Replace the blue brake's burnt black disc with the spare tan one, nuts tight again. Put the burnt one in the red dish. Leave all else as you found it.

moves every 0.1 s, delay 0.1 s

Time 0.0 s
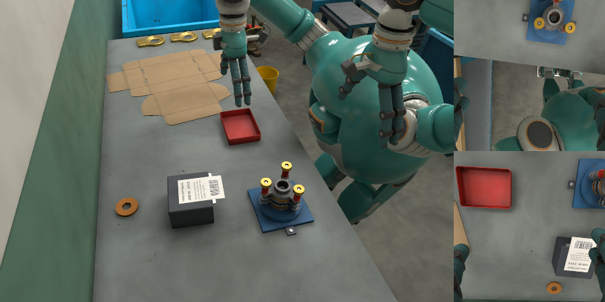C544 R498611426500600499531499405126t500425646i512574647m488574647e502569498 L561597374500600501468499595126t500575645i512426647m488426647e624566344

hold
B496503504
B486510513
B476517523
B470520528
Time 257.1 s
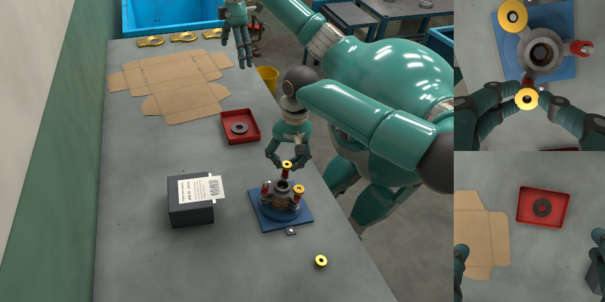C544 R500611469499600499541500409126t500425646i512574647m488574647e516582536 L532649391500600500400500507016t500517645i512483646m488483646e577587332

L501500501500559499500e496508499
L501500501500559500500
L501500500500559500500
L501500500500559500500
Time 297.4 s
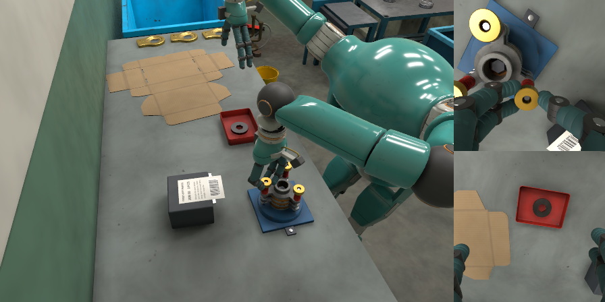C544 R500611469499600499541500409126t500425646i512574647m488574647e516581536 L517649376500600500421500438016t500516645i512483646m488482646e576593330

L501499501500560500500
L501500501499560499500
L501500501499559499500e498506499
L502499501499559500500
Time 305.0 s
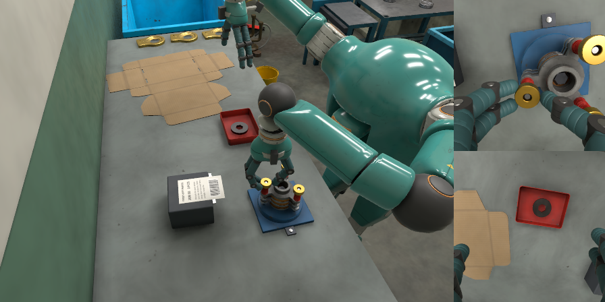C544 R500611469499600499541500409126t500425646i512574647m488574647e516582536 L518650377500600500599500516024t500521645i512480647m488479647e573606328

L499500501501443501500t500503501i500497500e501492500
L499500501501443500500
L499500500500443500500
L499500500500443501500t500501500
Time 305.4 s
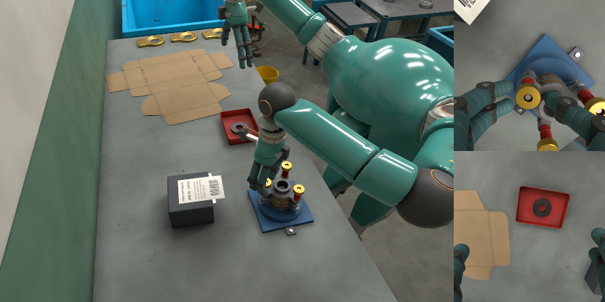C544 R500611469499600499541500409126t500425646i512574647m488574647e516581536 L518650377500600500551500586032t500525645i512475647m488476647e573603328

L499500500501443501500e504491500
L500500500501444500500
L499499500500444500500
L499500500500443500500
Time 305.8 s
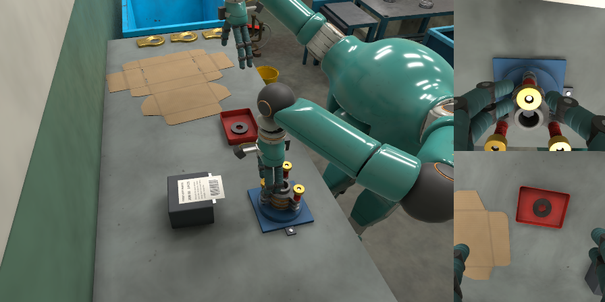C544 R500611469500600499541500409126t500425646i512574647m488574647e516582536 L518650377500600500468500595033t500526646i512475647m488476647e574600328

L500500500500443501500
L500500499500443501500e502491502
L500500499500447500500
L500500499500467500500
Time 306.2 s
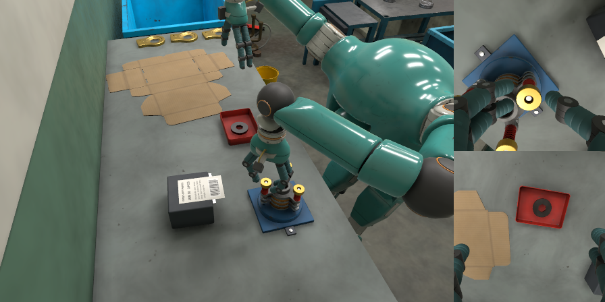C544 R500611469499600499541500409126t500425646i512574647m488574647e516582536 L518650377500600500407500537033t500526646i512475647m488476647e574597329

hold
L500500500500498500500
hold
hold
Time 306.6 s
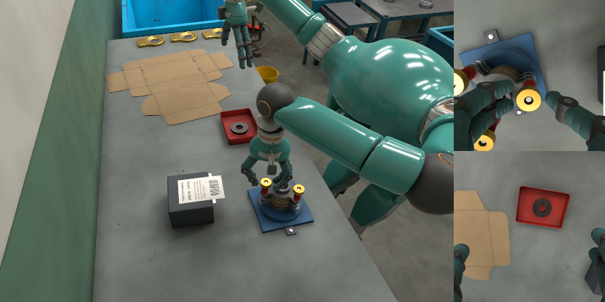C544 R500611469499600499541500409126t500425646i512574647m488574647e516582536 L518650377500600500400500508033t500526646i512475647m488476647e575596329

L500499500t500496500i500505500m500504500
L499499501t500492500i500508500m500507500
Lt500490497i500508498m500508498
Lt500497500i500503500m500503500
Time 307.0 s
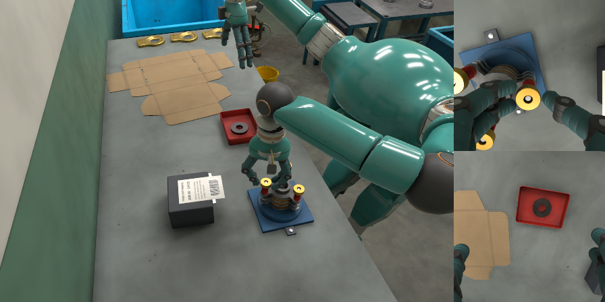C544 R500611469499600499541500409126t500425646i512574647m488574647e516582536 L517649377500600500400500508024t500521646i512480647m488480647e575596329

Li500505500m500502500
L500500500500504500500t500487496i500510497m500511497
L500500500500520500500t500472486i500521491m500522491
L499500500500538500500t500468482i500524488m500524488
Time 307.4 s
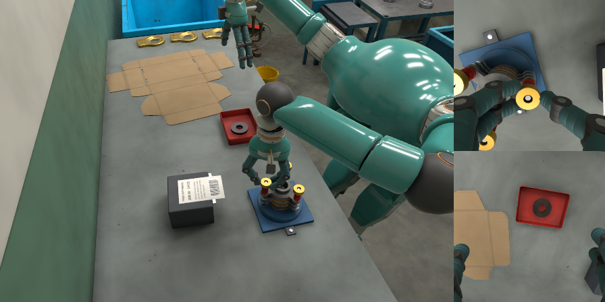C544 R500611469499600499541500409126t500425646i512574647m488574647e516582536 L517649377500600500401500515018t500518645i512484647m488483646e574596330

L499500500500546500500t500470483i500523489m500523489e499504499
L500500500500548500500t500470483i500525489m500524489
L500499500500548500500t500467480i500527487m500527487
L499499500500548500500t500466479i500528486
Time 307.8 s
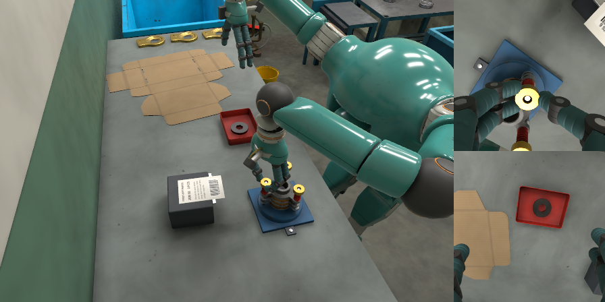C544 R500611469499600499541500409126t500425646i512574647m488574647e516581536 L517650377500600500433500575016t500517644i512484646m488484646e574598329

L499499500500548500500
L500499501499548500500t500466480m500528487e500503499
L500499501499548500500
L500499501500548500500
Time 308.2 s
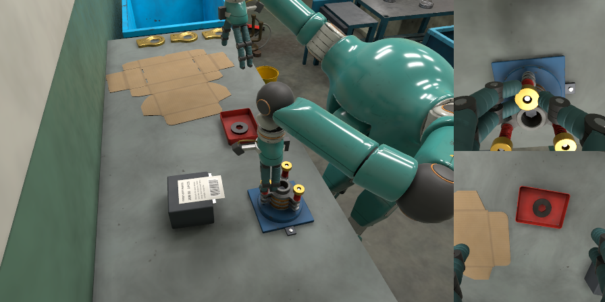C544 R500611469499600499541500409126t500425646i512574647m488574647e516581536 L518650377500600500499500600015t500516644i512484646m488484646e573601329

L500499501500548500500
L500499501500546500500
L500499501500538500500
L500499501500529500500e500499500
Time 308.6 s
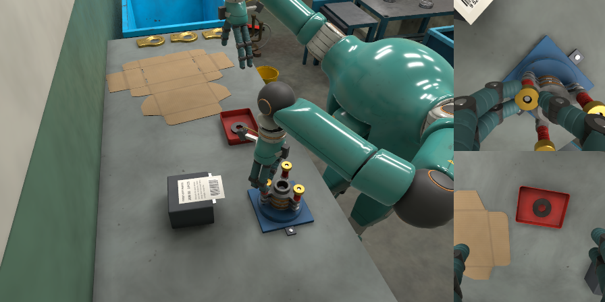C544 R500611469499600499541500409126t500425646i512574647m488574647e516581536 L518650377500600500563500577015t500516644i512484646m488484646e572604328

L500499501500524500500
L500499501500523500500
L501499501500523499500
L501499501500524499500
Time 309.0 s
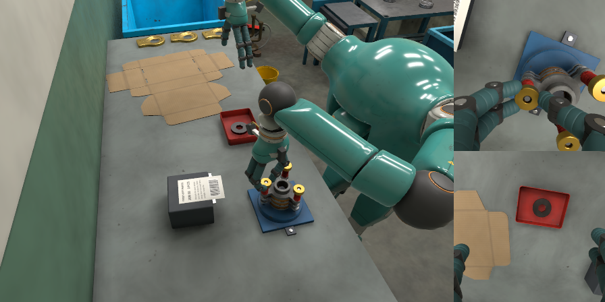C544 R500611469499600499541500409126t500425646i512574647m488574647e516581536 L518650377499600500587501549015t500516644i512484646m488484646e573604328

L501499501501524500500
L501499501501522500500
L501499501500517500500
L501499501500511500500
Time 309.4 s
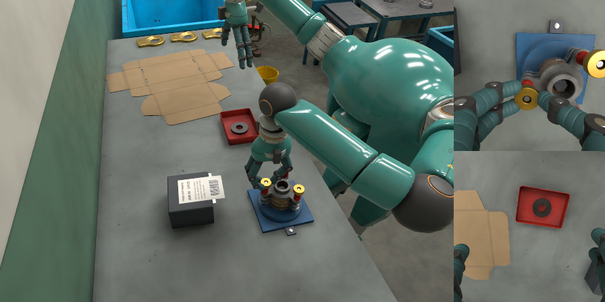C544 R500611469499600499541500409126t500425646i512574647m488574647e516581536 L518650377500600500598500519015t500516644i512484646m488483646e573606328

L501499501500509500500
L501499501500508499500
L501499501500508499500
L501499501500509500500
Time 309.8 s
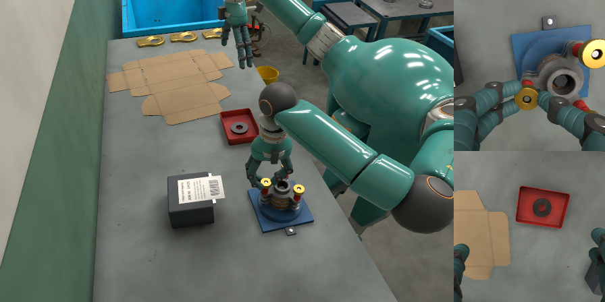C544 R500611469499600499541500409126t500425646i512574647m488574647e516581536 L519650377500600500600500506015t500516644i512484646m488483646e572606328

L501499501500515500500
L501499501500519500500
L501499501500516499500
L501499501500512499500t500467480m500529485
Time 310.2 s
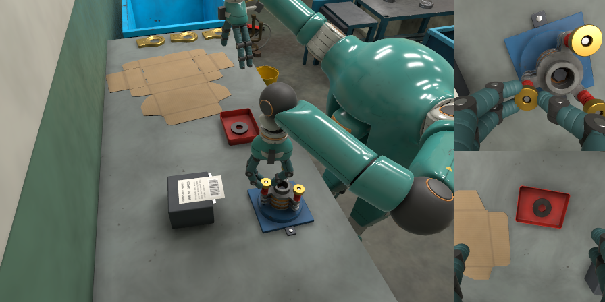C544 R500611469499600499541500409126t500425646i512574647m488574647e516581536 L519650377499600500599501484015t500516644i512485646m488483646e572607327

L501499501500509500500
L500500500500499500500
hold
hold
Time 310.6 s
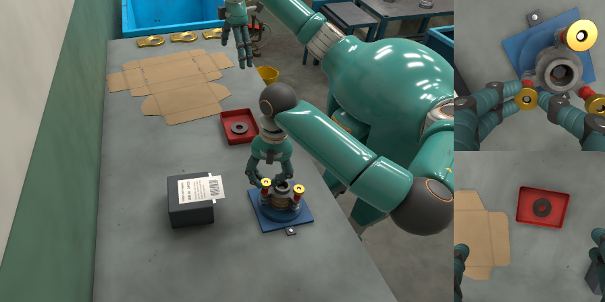C544 R500611469499600499541500409126t500425646i512574647m488574647e516581536 L519650377500600500598500481015t500516644i512485646m488483646e572608327

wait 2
Lt500472484i500524489m500525488
Lt500487495i500510496m500511496
Lt500501500i500499500m500499500
Lt500502500i500498500m500498500
Lt500503500i500497500m500497500
Lt500503500i500497500m500497500
Lt500508500i500492500m500494500
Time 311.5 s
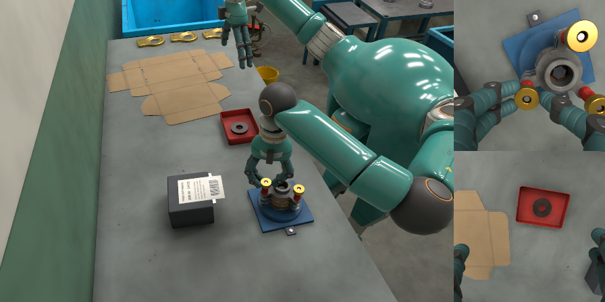C544 R500611469499600499541500409126t500425646i512574647m488574647e516581536 L519650377500600500598500480021t500519645i512482646m488480647e572608328

Li500491500m500493500
Lt500505501i500494500m500495500
Lt500502501m500498500
hold
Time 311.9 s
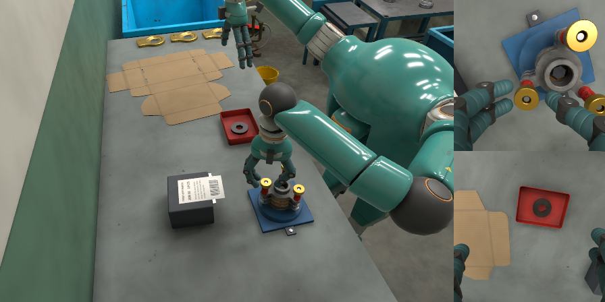C544 R500611469499600499541500409126t500425646i512574647m488574647e516581536 L519650377500600500598500480035t500526645i512474646m488474647e572608328

hold
L500499500
L500493500
L500486500
L501486500500495500500
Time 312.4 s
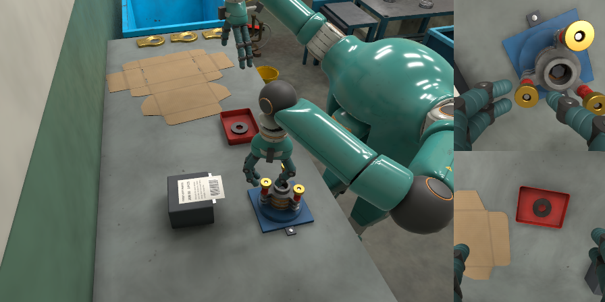C544 R500611469499600499541500409126t500425646i512574647m488574647e516581536 L519648377500600500598500480036t500527646i512474646m488473647e572607328

L503490500500488500500e503488500
Re500500500 L504494499500475500500e508482499
L506496498500462500500e509484498
L508497497500453501500e509489497
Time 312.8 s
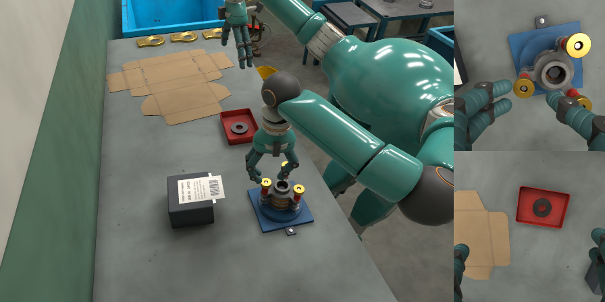C544 R500611469499600499541500409126t500425646i512574647m488574647e516581536 L520644377500600500600500508036t500527646i512474646m488473647e574602328

L508498497500448501500e508492497
L508499497501445500500e508493497
L508498497501445500500e508491498
L509500497500445500500e509492497
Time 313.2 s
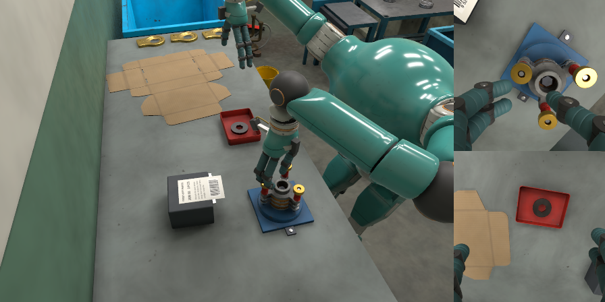C544 R500611469499600499541500409126t500425646i512574647m488574647e516581536 L524643375500600500564500577036t500527646i512474646m488473647e578598326

L509500498500445501500e510491497
L509500497500445501500
L509500497501445500500
L508500497501444500500
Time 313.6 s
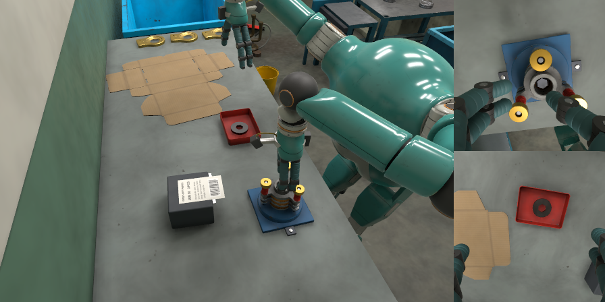C544 R500611469499600499541500409126t500425646i512574647m488574647e516581536 L528643374500600500486500599036t500527646i512474646m488473647e582594325

L508500497500444500500e510491498
L508500498500445501500e510488500
L509500497500445501500
L509500497501445500500
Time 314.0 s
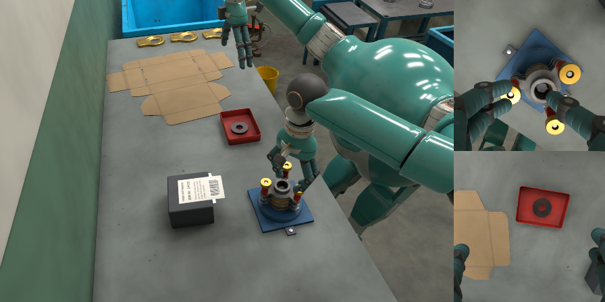C544 R500611469500600499541500409126t500425646i512574647m488574647e516581536 L531643373500600500417500555036t500527646i512474646m488473647e586590324

L508500497501445500500
L508500497500447500500
L508501497500450500500
L506501498500460501500
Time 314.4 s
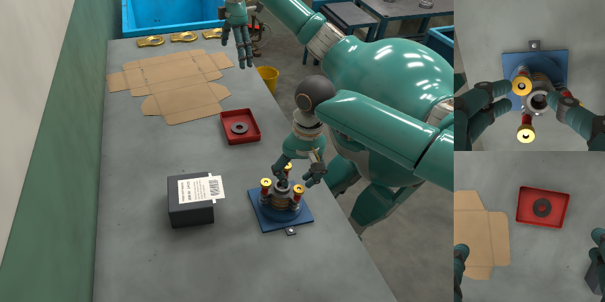C544 R500611469499600499541500409126t500425646i512574647m488574647e516581536 L535643372500600500403500477036t500527646i512474646m488473647e590588323

L504502499500473500500
L502501499500486500500
L501500500500495500500
L500500500
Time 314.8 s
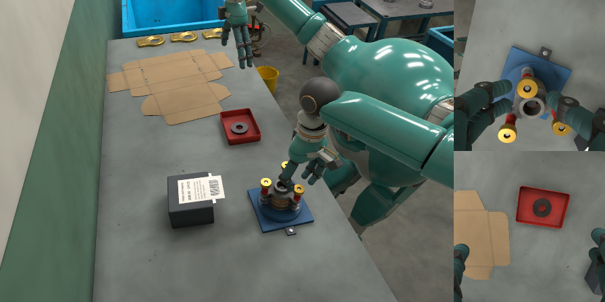C544 R500611469499600499541500409126t500425646i512574647m488574647e516581536 L536643371500600500416500445036t500527646i512474646m488473647e593587322

hold
hold
L500506500
L500512500t500497500i500502500m500503500
L500514500500499500500t500489500i500510500m500511500
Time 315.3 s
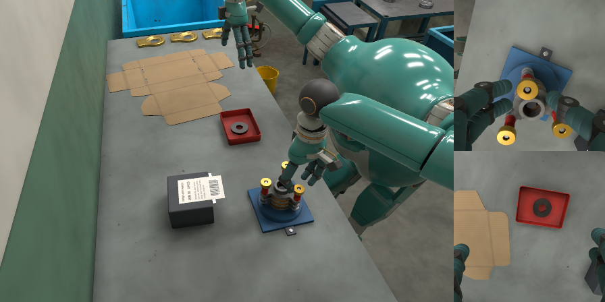C544 R500611469499600499541500409126t500425646i512574647m488574647e516581536 L537645371500600500417500445036t500527646i512474646m488473647e593588322

L500512500t500489500i500511500m500512500
L500507500t500495500i500510500m500507500
L500503500i500505500m500502500
Lt500488495i500507497m500508497
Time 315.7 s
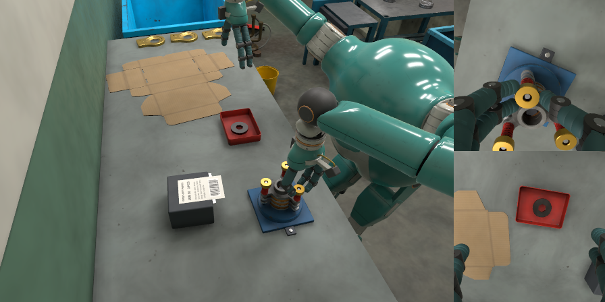C544 R500611469499600499541500409126t500425646i512574647m488574647e516581536 L537649371500600500417500444020t500519646i512482647m488482647e592590322

Lt500474487i500517493m500519492
Lt500463478i500526487m500528486
Lt500468482i500523489m500524489
Lt500468481i500525488m500525488
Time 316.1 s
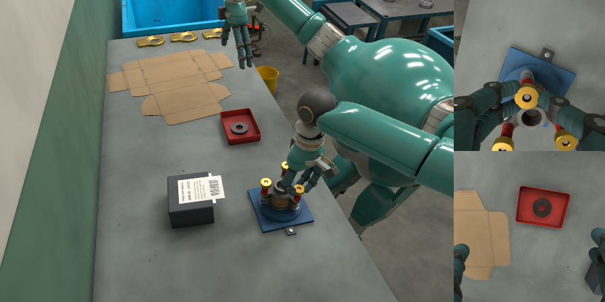C544 R500611469500600499541500409126t500425646i512574647m488574647e516581536 L536649371500600500417500444015t500516645i512483646m488484646e592590322

Lt500466479i500528487m500527487
L501500499500502500500
L501500499500516500500
L500500499500535500500
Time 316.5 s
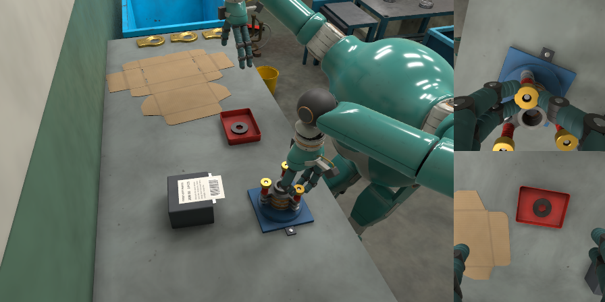C544 R500611469500600499541500409126t500425646i512574647m488574647e516581536 L536649371500600500415500448015t500516644i512483646m488484646e592590322

L500500499500545500500e499504499
L500500499499547500500
L500500499499548500500
L499500499500549500500e498505499
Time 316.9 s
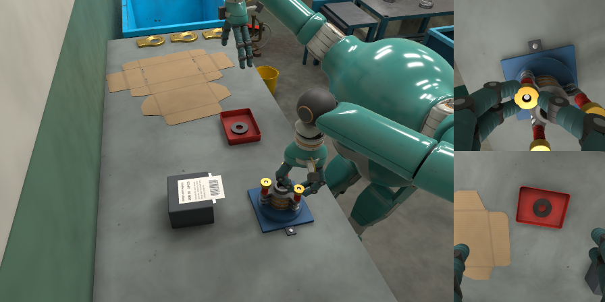C544 R500611469499600499541500409126t500425646i512574647m488574647e516582536 L536649372500600500401500511015t500516644i512483646m488484646e591592321

L499500499500548500500
L499500499499548500500
L498500499499548500500
L498500499500548500500e499504499
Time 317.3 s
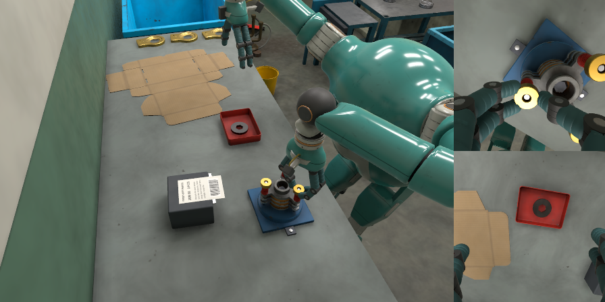C544 R500611469499600499541500409126t500425646i512574647m488574647e516581536 L537650372501600500433501574015t500516644i512483646m488484646e590594320

L498500499500548500500
L498500500500549500500
L498500500500549500500
L498500500500548501500e500503499
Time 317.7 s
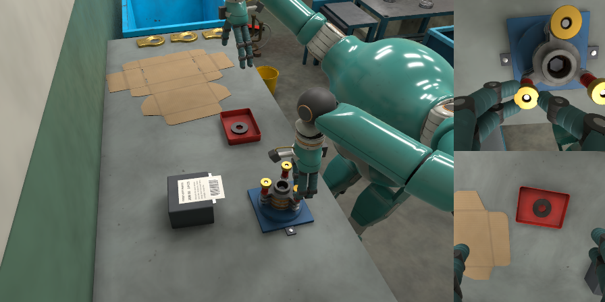C544 R500611469499600499541500409126t500425646i512574647m488574647e516582536 L537650372501600500498500600015t500516644i512483646m488484646e589597320

L498499501500548501500
L498499501500548500500
L498500502501541500500
L498499502501531500500
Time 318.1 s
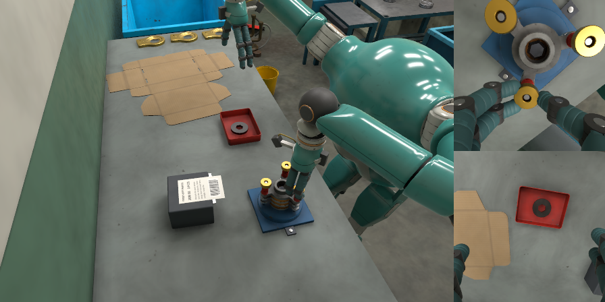C544 R500611469499600499541500409126t500425646i512574647m488574647e516582536 L538650372501600499562500578015t500516644i512483646m488484646e589599319

L498499502500525500500
L498500503500524500500e498500501
L498499503500524500500
L498499503501524500500i500529486
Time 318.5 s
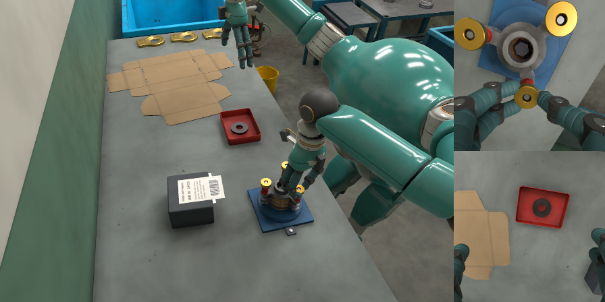C544 R500611469499600499541500409126t500425646i512574647m488574647e516581536 L538650371501600499586500550015t500516644i512482646m488485646e589600319

L499499503501520500500
L499499503501514501500
L500500500500497500500
hold
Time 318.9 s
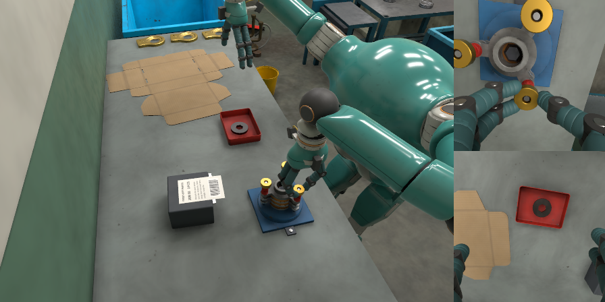C544 R500611469499600499541500409126t500425646i512574647m488574647e516581536 L538650372500600500595500531015t500516644i512484646m488483646e589601319

hold
L500500500
hold
Lt500477489i500518492m500520492
Lt500494498i500504499m500505499
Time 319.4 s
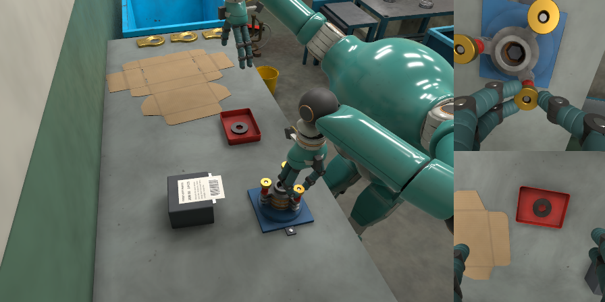C544 R500611469499600499541500409126t500425646i512574647m488574647e516581536 L538650372501600500593500536016t500516645i512484646m488483647e588601319

Lt500501500i500499500m500499500
Lt500502500i500498500m500498500
Lt500503500i500497500m500497500
L500500500500500500500t500505500i500495500m500495500
Lt500509500i500492500m500493499
Lt500507500i500493500
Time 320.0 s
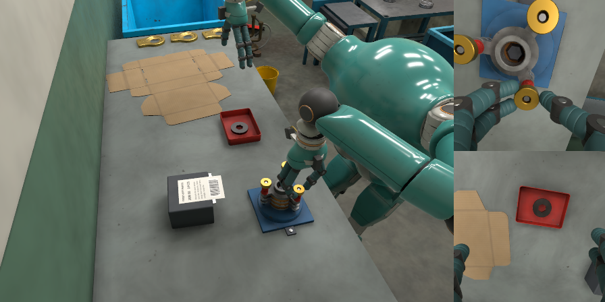C544 R500611469499600499541500409126t500425646i512574647m488574647e516581536 L538650372501600500593499536023t500520645i512480646m488479647e588601319

Lm500497500
Li500499500
hold
hold
L500498500
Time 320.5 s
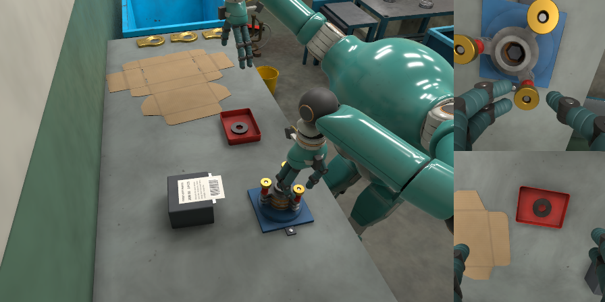C544 R500611469499600499541500409126t500425646i512574647m488574647e516581536 L538649372501600500593499536036t500527645i512474646m488474647e588601319

L500491500t500500501
L500486500500498500500
L499488501500492500500
L499491504500483500500
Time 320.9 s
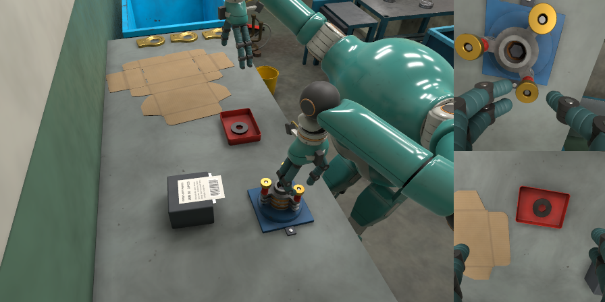C544 R500611469499600499541500409126t500425646i512574647m488574647e516581536 L538645372501600500592500539036t500527646i512474646m488474647e588600319

L498494507500469500500e496491505
L497496509500458500500e495490506
L497497511500451500500e495490506
L497499512500448501500e494490507
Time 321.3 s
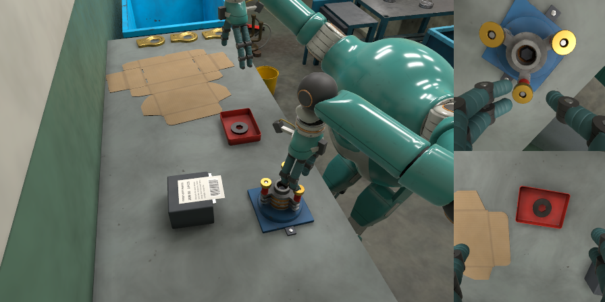C544 R500611469499600499541500409126t500425646i512574647m488574647e516581536 L537643375501600500561499579036t500527646i512474646m488474647e587597321

L496500512500447501500e495489507
L496500512501446501500
L497500511501446501500
L497499511500446501500
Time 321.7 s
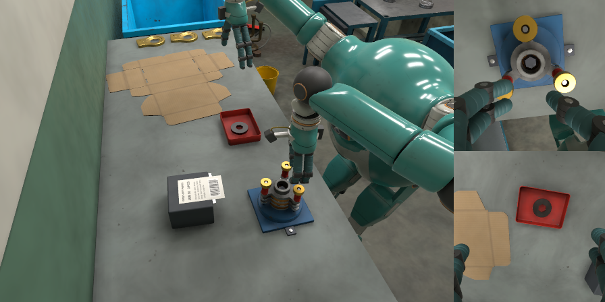C544 R500611469500600499541500409126t500425646i512574647m488574647e516581536 L535643380500600501484499599036t500527646i512474646m488474647e584592324

L497500512500446500500e494489509
L496500512500446500500e495486510
L496500511500447500500e495487510
L496500512500447501500
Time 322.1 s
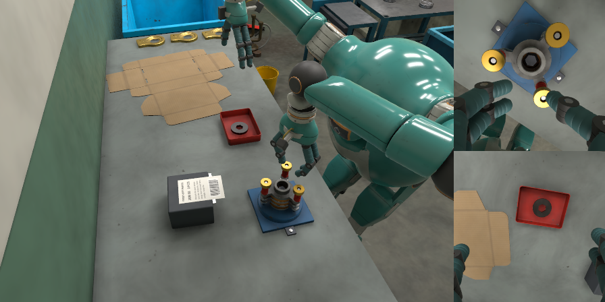C544 R500611469499600499541500409126t500425646i512574647m488574647e516581536 L534643386500600500417500556036t500527646i512474646m488474647e582587328

L497501511500449501500
L498501509500455500500
L498501507501467500500
L498502505501479500500e499494505
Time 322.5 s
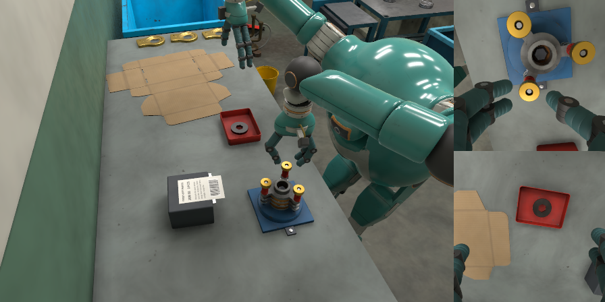C544 R500611469499600499541500409126t500425646i512574647m488574647e516581536 L532643390500600500401500489036t500527646i512474646m488474647e579583332

L499502502500490500500
hold
hold
L500506499
